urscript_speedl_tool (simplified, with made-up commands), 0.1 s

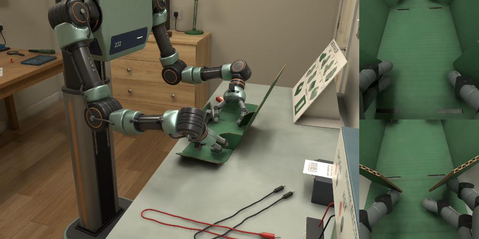R 104 573 1073, 31 67 67, 91 0 -41, 49, tips 0 -37 148, 12 47 150, -12 11 142. L 191 580 1288, -28 66 -70, -89 9 44, 77, tips 0 49 145, 12 -44 147, -12 -46 146. Base. Camera 601, 0 41 91, 100 0 0

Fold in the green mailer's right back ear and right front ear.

right: speedl(in_tool([0.000, 0.000, 0.000, 0.00, 0.00, 0.00]), a=5)
right: rq_move(182)
right: set_thumb([0.000, 0.107, -0.030])
right: set_index([0.000, -0.112, -0.025])
right: set_middle([0.000, 0.225, 0.043])
left: speedl(in_tool([0.000, 0.000, 0.000, 0.00, 0.00, 0.00]), a=5)
left: rq_move(106)
left: set_thumb([0.000, 0.000, 0.000])
left: set_index([0.000, 0.000, 0.000])
left: set_middle([0.000, 0.000, 0.000])
set_base([0.000, 0.000, 0.00])
